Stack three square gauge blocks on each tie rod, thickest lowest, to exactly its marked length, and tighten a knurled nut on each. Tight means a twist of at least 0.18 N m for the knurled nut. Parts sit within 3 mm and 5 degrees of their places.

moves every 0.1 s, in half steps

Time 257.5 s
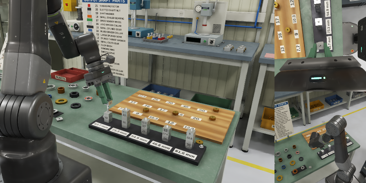C522 R477593461532593481449500414024e437466421

R500510500
hold
hold
R500524500
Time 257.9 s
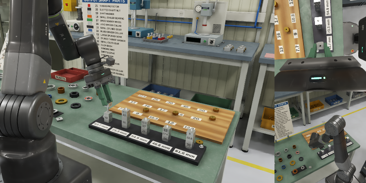C522 R477595461532593481449500414024e437467422

R500546498
R500540500
R500518500
hold
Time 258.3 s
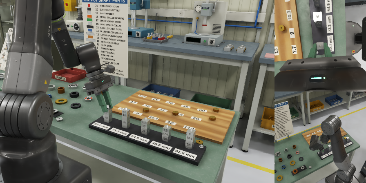C522 R477602461532593481449500414024e438470429

hold
R500502500500500502514
R500502500500500502512
hold
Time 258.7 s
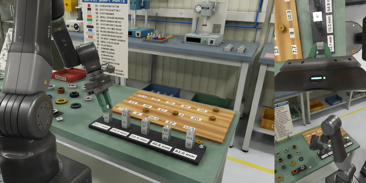C522 R477602461532593481449500414033e438470429

hold
hold
hold
R501498498
hold
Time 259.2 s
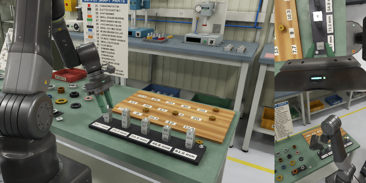C522 R477602461532593481449500414036e438470429

hold
hold
R496472499
R488450501500502500500
R455462503506512507500
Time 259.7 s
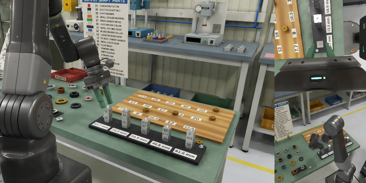C522 R475596462531593481448500415036e437467424

R420494510510524514500
R400512513513528517500
R396520514513528517500
R398522512515528517500
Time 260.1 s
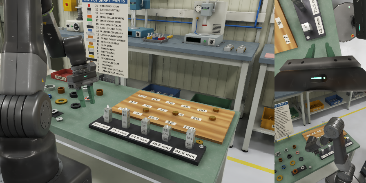C522 R454599464516598485432501427036e431466421

R398524514515530517500
R398524514517530516500
R400524513517528516500
R410526511516526513500
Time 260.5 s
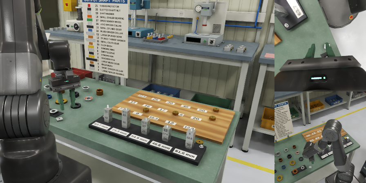C522 R433604467504600495418500442036e425467422

R424528509513522511500
R456530505508512508500
R486528502505504503500
R500518498
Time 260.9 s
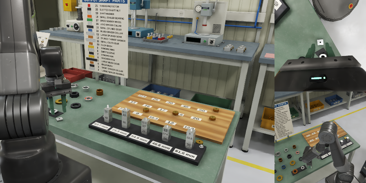C522 R425610468500600500414500449036e420469426

hold
hold
hold
R500518500
R500536500500502500500
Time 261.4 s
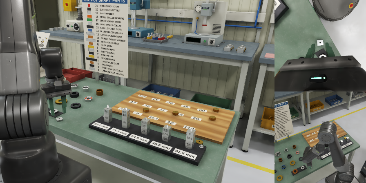C522 R425611468500600500414500449036e419470428

R502538500
R501526498
R501512498
hold
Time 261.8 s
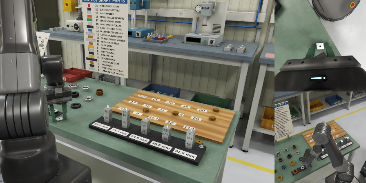C522 R425617468500600500414500450036e417473434

hold
R500498500500500500464
hold
hold
R501500498
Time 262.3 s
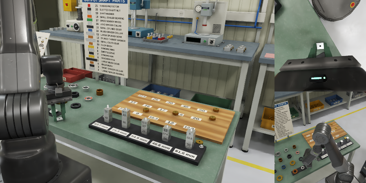C522 R425617468500600500414500450023e417473434

hold
hold
R508482498500484500500
R520464497500464500500
R543456491500440502500
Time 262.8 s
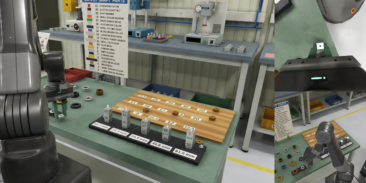C522 R428612468500600500424500435023e420471430

R563456488500422500500
R578458488500418500500
R581460487500420500500
R581462487500418498500
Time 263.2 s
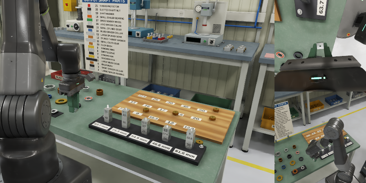C522 R444604466499600500474500403023e429466421

R579464488500414498500
R578466488500412498500
R578466488500414498500
R581466487500418498500
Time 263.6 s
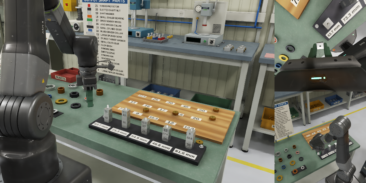C522 R461596463500600500536500407023e436464414

R586464488500422498500
R578472488500420498500
R563482490500420498500
R538498494500440500500
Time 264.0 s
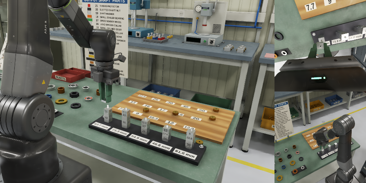C522 R476591461500600500581500441023e441463411

R516510498500466500500
R504510499500486498500
hold
hold
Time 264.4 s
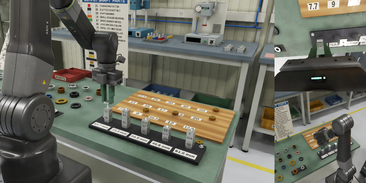C522 R477593461500600500586500449023e442464413

R498502499
R498506499
R500512498
R500516498
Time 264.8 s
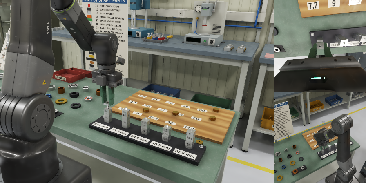C522 R477595461500600500586500449023e442464414

R500520500
R500522500
R500516500
R500508500
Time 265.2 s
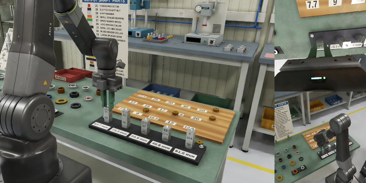C522 R477599461500600500586500449023e444466417

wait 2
R500500498
hold
R500500498500500500515
R500500498500500500513
hold
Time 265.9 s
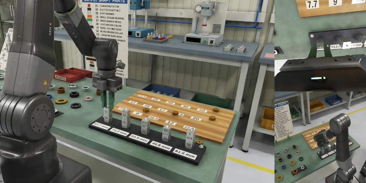C522 R477599461500600500586500449026e444466418

hold
hold
hold
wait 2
R505480503500496500500
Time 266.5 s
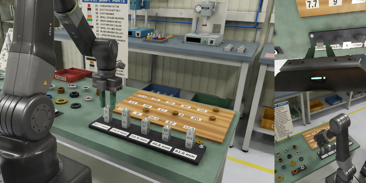C522 R477599461500600500586500449036e444466418

R515462511500488500505
R536464522500460500500
R555478531500434500500
R571496544500422500500
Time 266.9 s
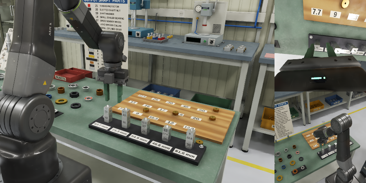C522 R484593465500600500597500475041e445466417

R581506550500422500497
R583514551500422500500
R583514551500420500500
R581518550500422498500
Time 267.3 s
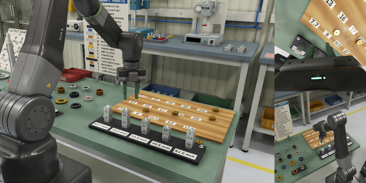C522 R501595477499600500595501532038e456472428

R578524548501424498500
R563532538502432500500
R546536525502444500500
R522532513501468498500
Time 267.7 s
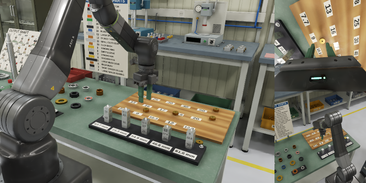C522 R515602485499600500568501574038e466481438

R507524504500488498500
R500512500
hold
hold
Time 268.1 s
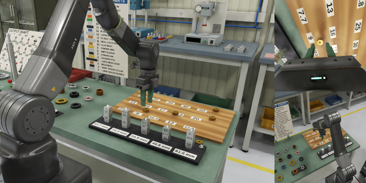C522 R516605486500600499564501577038e468483440

R498498499
hold
hold
hold
R498498499
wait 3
R500520498
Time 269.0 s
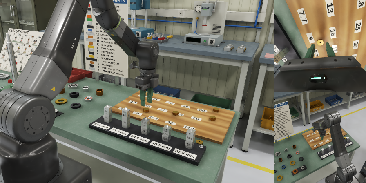C522 R516606486500600500564500577038e467482440

R500540498
R500542498
R498530499
R498514499
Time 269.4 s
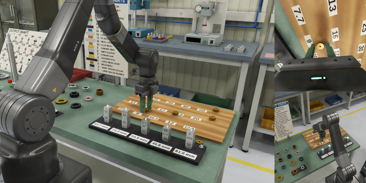C522 R516614486500600499564501577038e470486444

hold
hold
R500498498502500500462
hold
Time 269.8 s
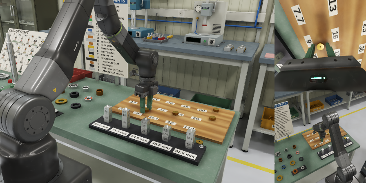C522 R516614486500600500564500577038e470486444

hold
hold
hold
hold
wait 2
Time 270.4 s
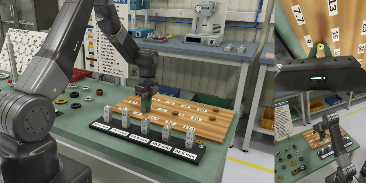C522 R516614486500600500564500577024e470486444

R494474493500496500500
R489448482500484500500
R478434462500454500500
R465438443500424500500
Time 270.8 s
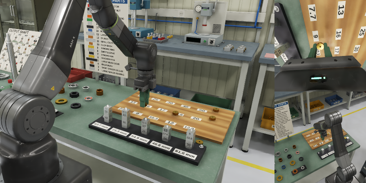C522 R513604480500600500544500590024e466480437

R456444426500410500500
R450450418498412500500
R450452416498416500500
R450456416500418500500
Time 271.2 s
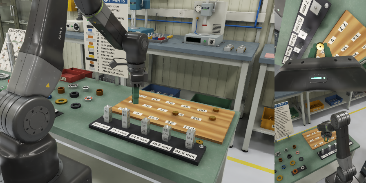C522 R503593463500600500481500598024e456469421

R453462419500418500500
R457472430498420500500
R472490456498438500500
R487508481499462502500
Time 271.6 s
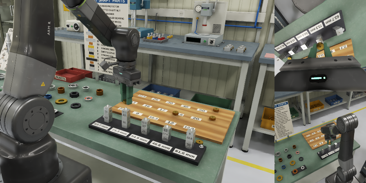C522 R495589451500600500436500576024e447463408

R497510495500482502500
hold
hold
R500504500
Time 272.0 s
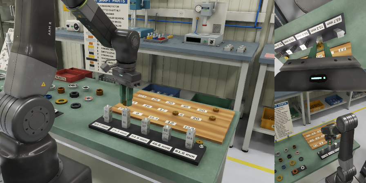C522 R495590450500600500432499573024e448464408

R500510500
R500514500
R500514500
R500510498
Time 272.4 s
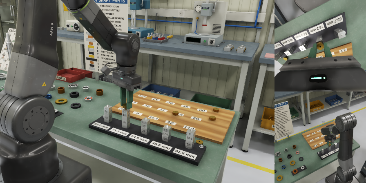C522 R495593451499600500432499573024e449464411

R500506498
hold
hold
R500502500500550498500
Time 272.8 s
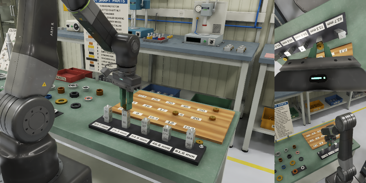C522 R495593450500600500435499576024e450464411

R500502500500600498500
R500502498500620500500
R500502498500620500500
R500500498498622500500
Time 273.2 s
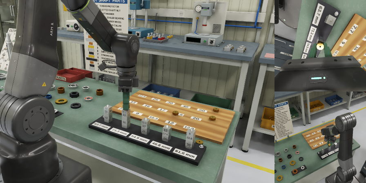C522 R495593450500600500515500599024e450464411

R500500498500622500500
R500500498500622500500
R500500498500620500500
R500500498500620500500
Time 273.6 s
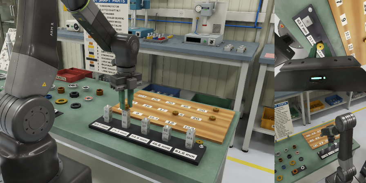C522 R495593450500600500587500550024e449464411

R498500499500620500500
R498500499500620500500
R498500499500620500500
R498500499500622500500
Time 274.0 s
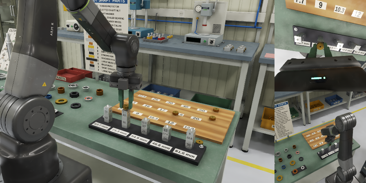C522 R495594450500600500593500464024e449464411

R498500499500622502500
R498500499500620500500
R498500500500620500500
R498500500500622500500
